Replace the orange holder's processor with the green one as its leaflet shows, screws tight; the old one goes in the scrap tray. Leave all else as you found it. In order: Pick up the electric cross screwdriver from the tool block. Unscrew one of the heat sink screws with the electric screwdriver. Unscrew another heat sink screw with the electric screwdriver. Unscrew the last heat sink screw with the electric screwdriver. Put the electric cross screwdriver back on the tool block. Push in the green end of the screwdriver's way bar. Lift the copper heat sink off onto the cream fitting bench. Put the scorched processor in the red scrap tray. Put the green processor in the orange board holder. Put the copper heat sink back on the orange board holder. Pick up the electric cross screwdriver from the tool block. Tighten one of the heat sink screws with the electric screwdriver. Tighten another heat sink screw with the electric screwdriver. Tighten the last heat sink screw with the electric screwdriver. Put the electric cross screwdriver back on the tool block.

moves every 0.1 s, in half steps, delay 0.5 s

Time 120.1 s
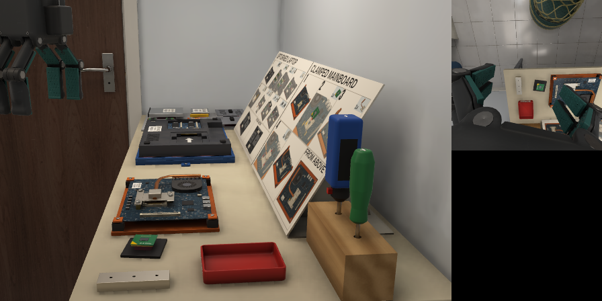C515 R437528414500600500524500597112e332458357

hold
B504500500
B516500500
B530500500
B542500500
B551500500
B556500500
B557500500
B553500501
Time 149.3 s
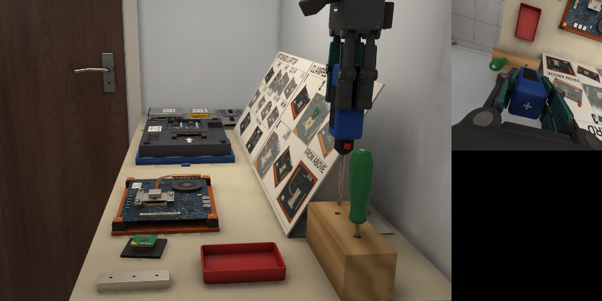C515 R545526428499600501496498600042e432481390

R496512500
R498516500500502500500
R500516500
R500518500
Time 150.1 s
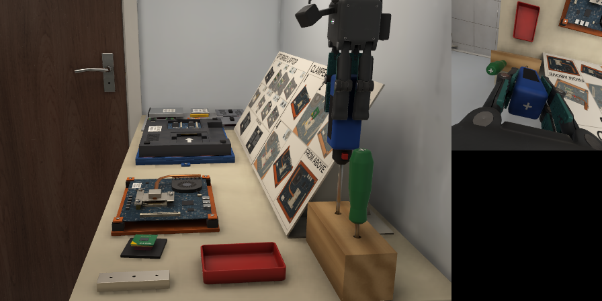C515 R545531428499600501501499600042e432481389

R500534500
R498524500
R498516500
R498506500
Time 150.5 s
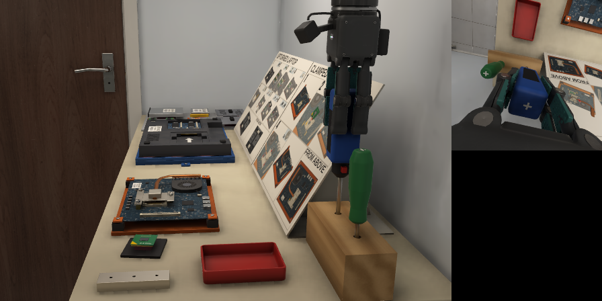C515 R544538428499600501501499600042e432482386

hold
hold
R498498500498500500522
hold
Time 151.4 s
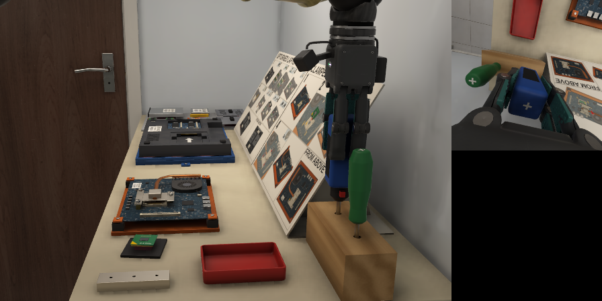C515 R544545428499600501501499600050e433483385

R496504502500500494500
R492508502501500488500
R488510499499500478500
R484516501499500470500e450462453
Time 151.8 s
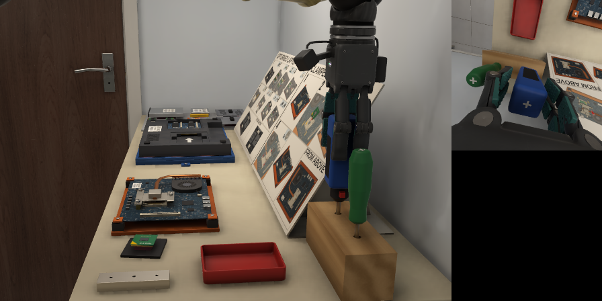C515 R544544428499600500501500600064e433483385

R482518503500498464500e442460451
R480518503500498462500e440458459
R480520503500498462500e441458469
R482520503500498462500e445458481
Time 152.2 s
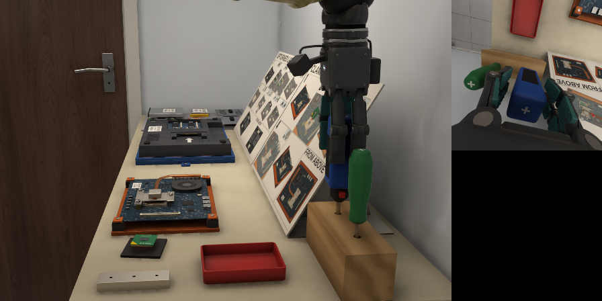C515 R543546428508600500501500600064e428479381

R484524501500500462500e450456496
R488526501498500462500e457454516
R492530504498500464500e464450542
R494532504500500466500
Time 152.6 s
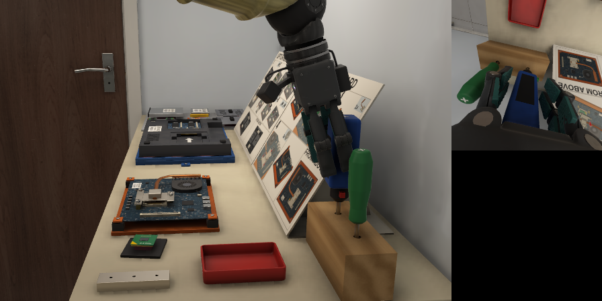C515 R539551429535594500500500600064e416470372

R500530502501500474500
R508528500501500484500
R518528499498500492500
R520524497498500498497
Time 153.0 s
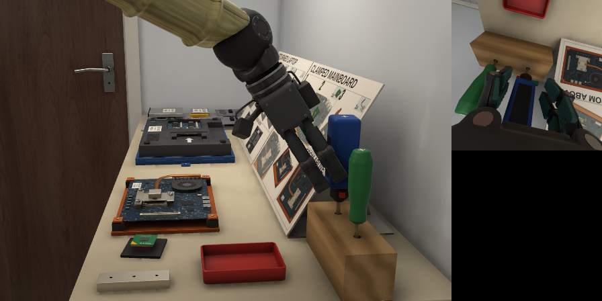C515 R537557429560580500499500600064e407461376

R514514493
R507504486500500500496
R501500486
R499500484
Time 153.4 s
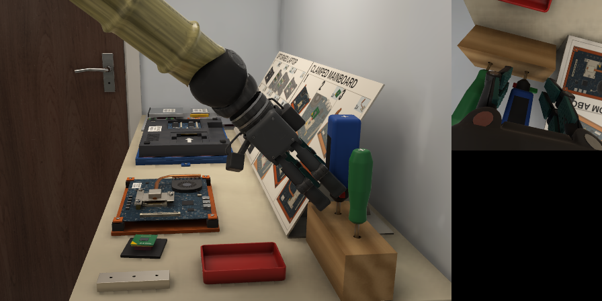C515 R538563430570571501499500600064e406455390

hold
hold
hold
R492492502500500502504
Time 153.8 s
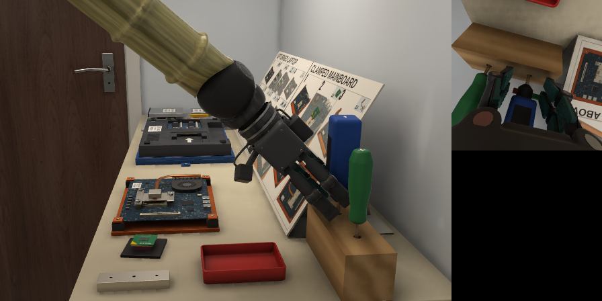C515 R540565428570571501499500600060e408456390

R480484505500500508500
R466474506501500516500
R452470506501500524500
R444470505499496528500
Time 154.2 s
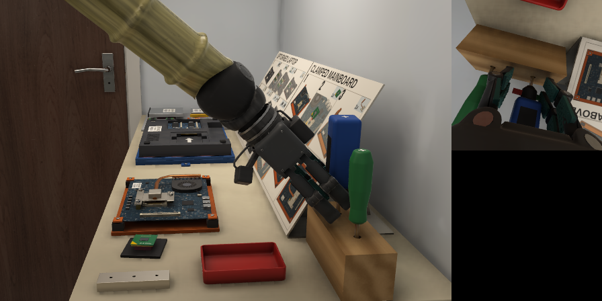C515 R540565426570571501499500600060e407456389

R443472513497490528497e483520431
R449482523495480522500e491520445
R454496530493472514500e494516460
R456504532492468510500e498514466
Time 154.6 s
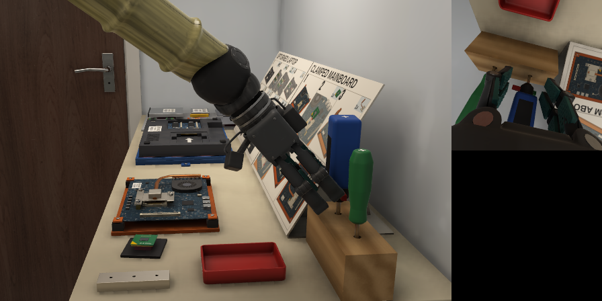C515 R533560427562578501499500600064e404457379

R458504534490466509496e499516470
R458504534492466510500e501516474
R458504534492466508497e501516476
R456504534492466508500e503516478
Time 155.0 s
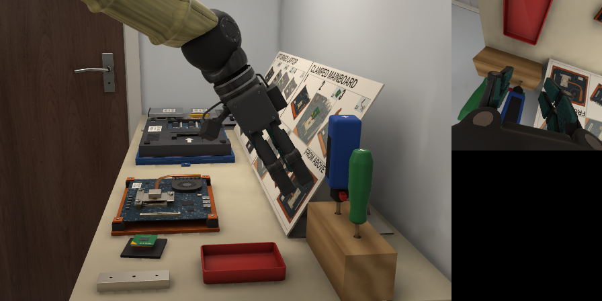C515 R522556431550587504485504599061e401460367

R456504534492466510500e505516480
R458504532492466510500e507514484
R458502532490466509496e509514488
R456502534490468509500e510514491
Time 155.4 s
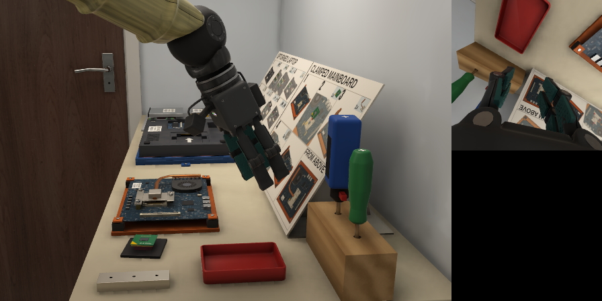C515 R512557438543590509461509591054e401463362

R458504534492468510500
R458504532492468510497
R456502532492466510495
R456502534492466510500
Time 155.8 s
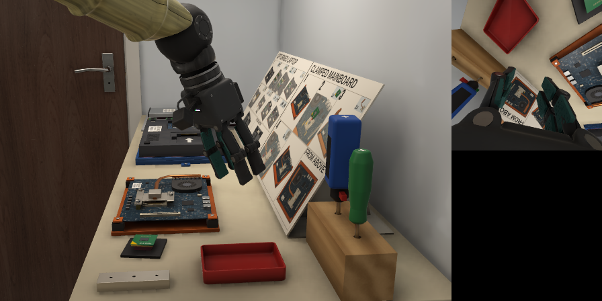C515 R503558445534593512438512577050e402466359

R458504534490468509500
R458504534490468509497e518510507
R458502532492466510495
R458502530492466510500
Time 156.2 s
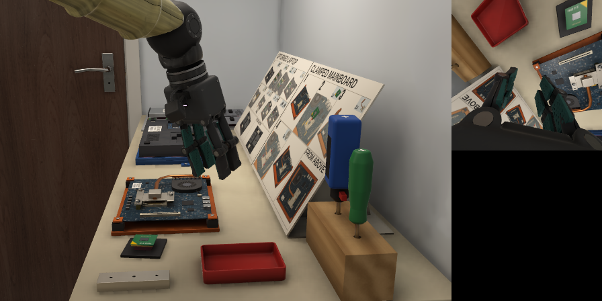C515 R493558452525596513420513559045e404468358

R456504532489468511500
R456504534489468511500
R458504534492468510495e521506517
R458506530492468510500e521508519
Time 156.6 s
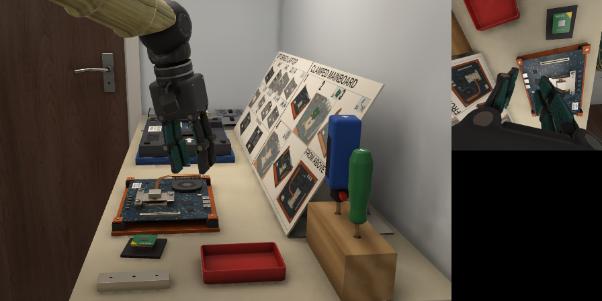C515 R484559459515598510407511536040e407469359

R460510530492470510500e523508523
R469528524492476508500e525512521
R479546515494484506500
R490550507
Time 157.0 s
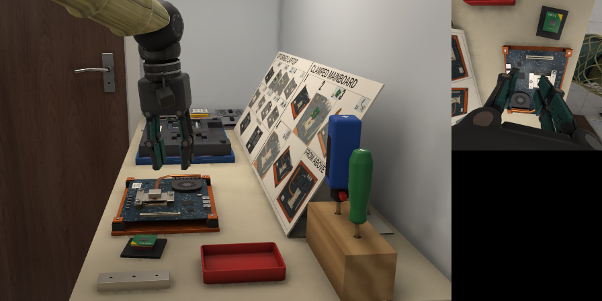C515 R474560466506600505401505511035e411470364

R496540504500498500500
R500520500
hold
R500500500
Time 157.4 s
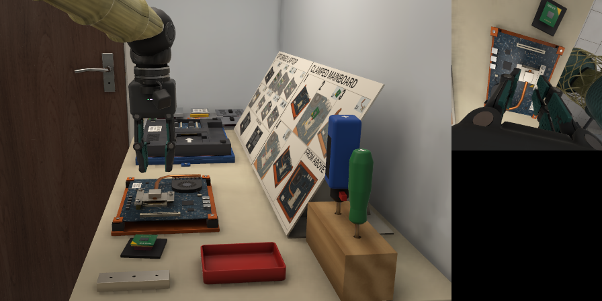C515 R467566471500600500400500493035e416472368

hold
R500500500500500500497
R500508500
R500514502
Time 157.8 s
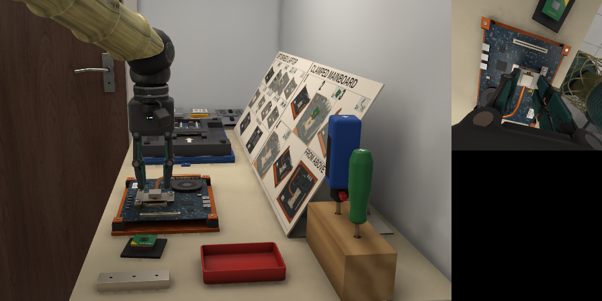C515 R467571471500600500400500492035e417473369

R498518502
R498516500
R500514500e510512497
R500512502e510512497
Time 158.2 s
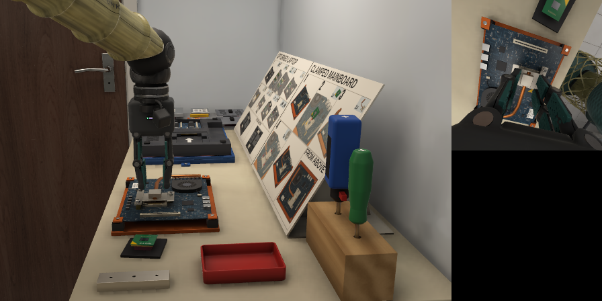C515 R467572471500600500400500492032e418473369

R500508500e504504500
hold
hold
R500500502500500500468
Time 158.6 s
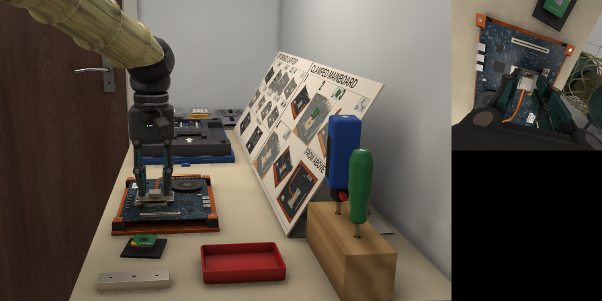C515 R467575471500600500400500492032e419475370

hold
R500500500
hold
hold
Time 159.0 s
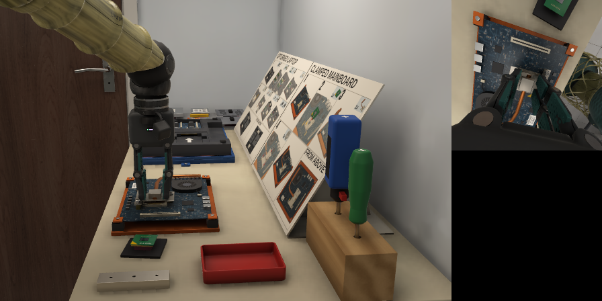C515 R467576471500600500400500492032e420475370

hold
hold
hold
hold
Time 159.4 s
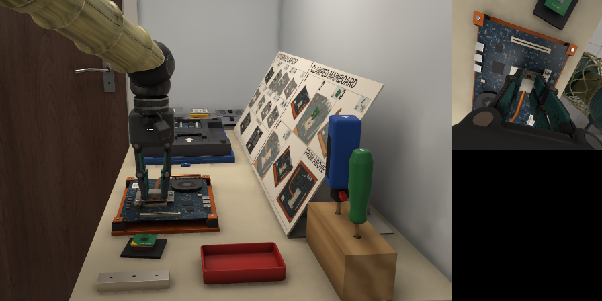C515 R467576471500600500400500492024e420475370

hold
hold
R500496500
R500492500
R500490500
R500492500
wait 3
R500484502
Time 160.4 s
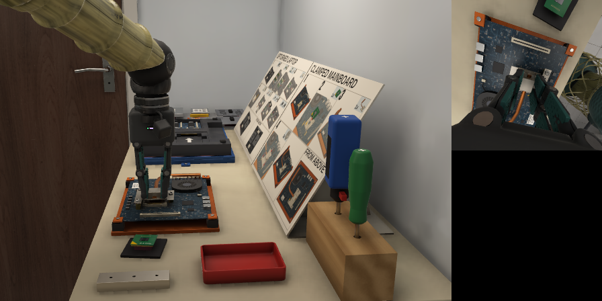C515 R467575471500600500400500492024e419475370

R500468506502502500500
R499470520502514500500
R500484536500526500500
R502496548500532500500e506482548
R503498552502536498500e505482550
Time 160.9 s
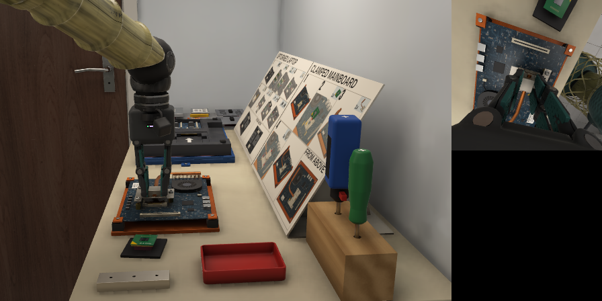C515 R467575471500600500400500492024e419474370

R502500550504536498500e503480552
R502500550502536498500e501478554
R501500552502536498500
R502498550502536498500
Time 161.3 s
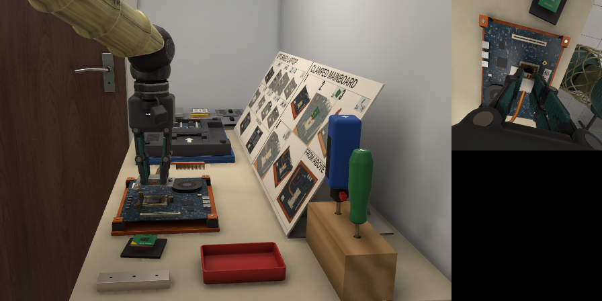C515 R467570477500600500400500505024e418470377

R502498550502536498500
R502500550502536498500
R501500552502536498500e495486556
R502498550502536498500
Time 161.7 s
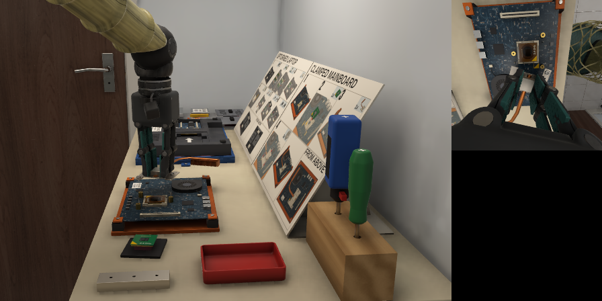C515 R467570488501600501406501533024e418465389

R502500550502536498500
R501500552502536498500
R502500550502536498500
R504498550502536498500
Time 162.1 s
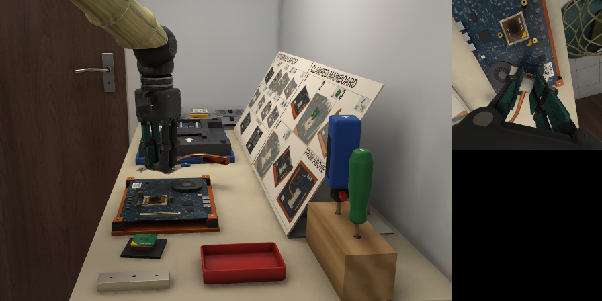C515 R467570499503600502418501557024e417461402

R504498550502536498500e489490558
R502500550502536498500
R502502548502534498500
R502508544502532498500
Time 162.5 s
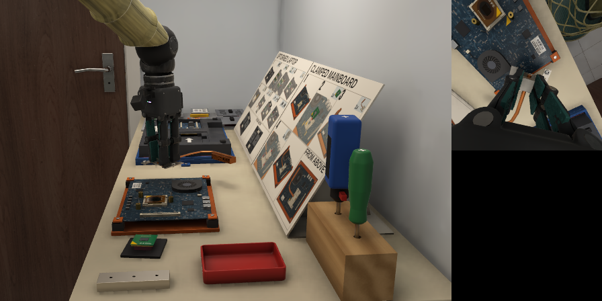C515 R468570510504600502437501578024e414458416

R502528532502522498500
R503550516502512498500e523522521
R504556506e540534496
R504548500e534528498
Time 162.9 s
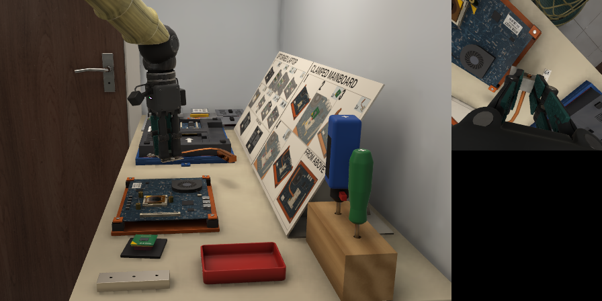C515 R468570521505600502461500592024e411456430

R502530500e516516503
R500516502e506506506
R500512500e504504506
R500510498e502502504
